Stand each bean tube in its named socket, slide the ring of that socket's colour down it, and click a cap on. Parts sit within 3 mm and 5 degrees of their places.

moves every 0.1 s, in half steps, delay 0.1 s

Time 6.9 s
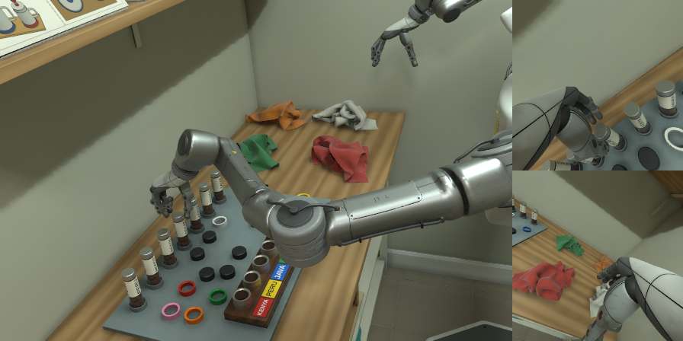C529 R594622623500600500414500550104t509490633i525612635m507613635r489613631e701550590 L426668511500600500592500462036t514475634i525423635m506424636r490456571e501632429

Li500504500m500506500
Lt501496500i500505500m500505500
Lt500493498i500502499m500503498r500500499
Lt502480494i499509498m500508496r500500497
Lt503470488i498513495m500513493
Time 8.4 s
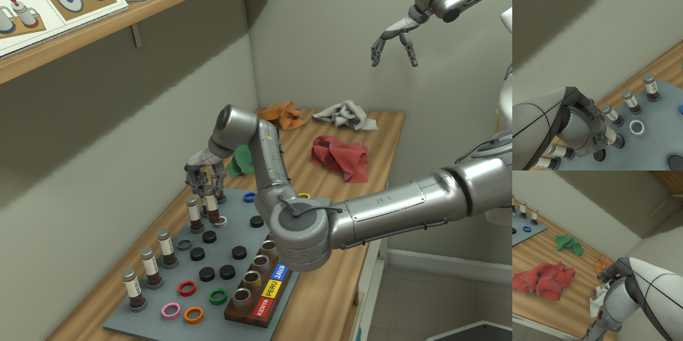C529 R594622623500600499414500550104t509490633i525612635m507613635r489613631e701550590 L451656516499600501593501462022t515468634i526430635m506430635r490455562e502628423

L613488525t501480494r500498499
L613490525t501480494
L614492526t501481494
L614500526t501481494
L608506524t501481494e496496539
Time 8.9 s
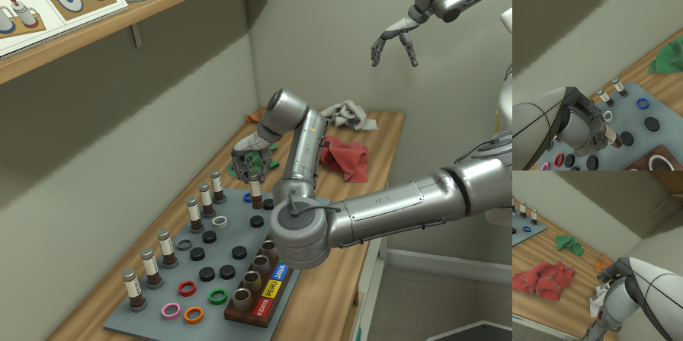C529 R594622623500600499414500550104t509490633i525612635m507613635r489613631e701550590 L481653523499600501593501462022t515468634i526430635m506430635r489453560e501630427

L585514519t501481494e494478528
L556518511t501481494e497488518
L529514504t501481494e499498512
Lt501484495i499508498m500508497e501504506
Lt500487497i499507499m500506498
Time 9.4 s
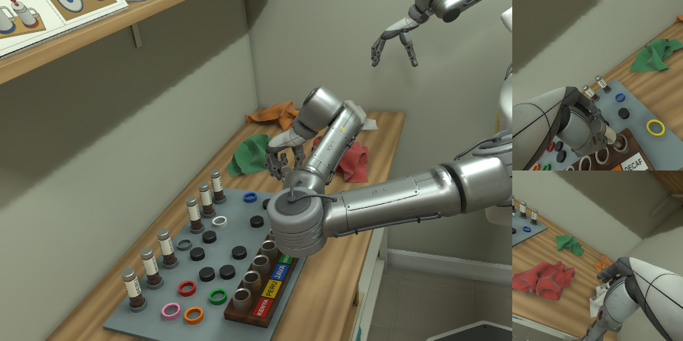C529 R594622623500600499414500550104t509490633i525612635m507613635r489613631e701550591 L500656527500600500593501462022t515468634i526430635m506430635r489453560e501628434

Lt500487496i499507498
L501500498t500487496
Lt500487497
L500500500t500487497
L499504502t500486496
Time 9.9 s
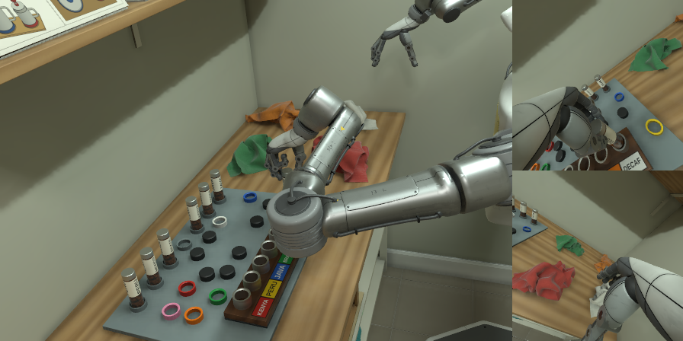C529 R594622623500600499414500550104t509490633i525612635m507613635r489613631e701550591 L500656528500600500593500462023t515469634i526430635m506430635r489453560e501628434

L499508502t501485496
L500508500t501486496
L501512498t500486496
L501520496t500486496
L502526494t500486496
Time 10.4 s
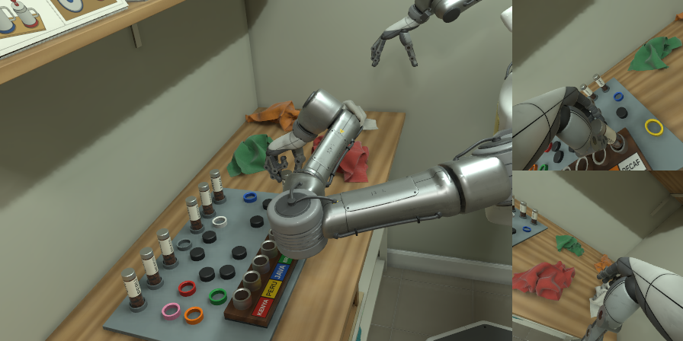C529 R594622623500600499414500550104t509490633i525612635m507613635r489613631e701550591 L499659528500600500593500462023t515469634i526430635m506430635r489453560e501631434

L502528494t500486496
L502524494t500486496
Lt500486496
Lt500486496
Lt500486496
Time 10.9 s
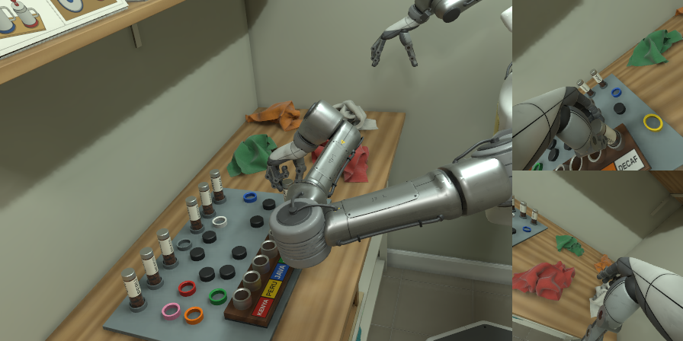C529 R594622623500600499414500550104t509490633i525612635m507613635r489613631e701550591 L499665527500600500593500462023t515469634i526430635m506430635r489453560e502634432

Lt500486496
Lt500486496
Lt500486496
L500498497t500486496
Lt500486496
Lt500486496
Lt500486496
Lt500486496
L501500498t500489497i499505499m500505498
L501502498t500496499i500502499m500502499
L501504498t500501500i500499500m500499500
hold
Li500499500m500499500
Lt500501500i500499500m500499500
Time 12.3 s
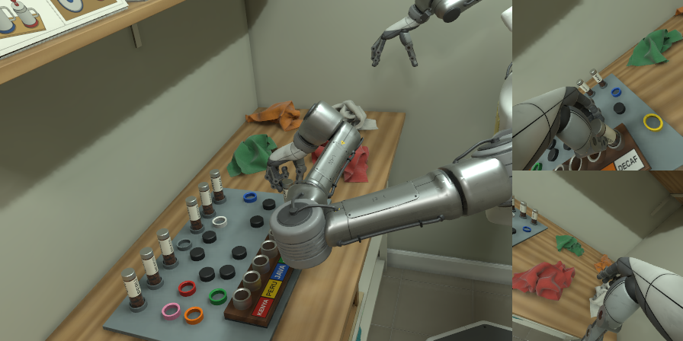C529 R594622623500600499414500550104t509490633i525612635m507613635r489613631e701550591 L499666527500600500593500462026t515471634i526429635m506429635r489453560e502634432

L502496497t500503500i500497500m500497500
L502478497t499507500i500493500m500493500r500501503
L500460493t499508500i500492500m500491500r500501505
L488454476r500501506e495464479
L470456456r500501506
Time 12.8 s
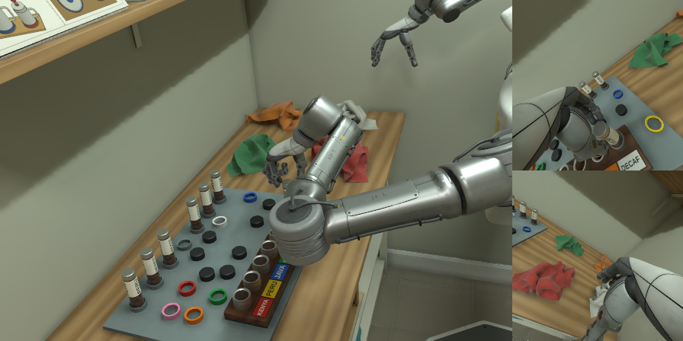C529 R594622623500600499414500550104t509490633i525612635m507613635r489613631e701550591 L499661527500600500592500462041t514478634i526421635m507421635r489454564e501632432

L449466444r500501505
L432478441r500502504
L416488439
L407490440
L403498442
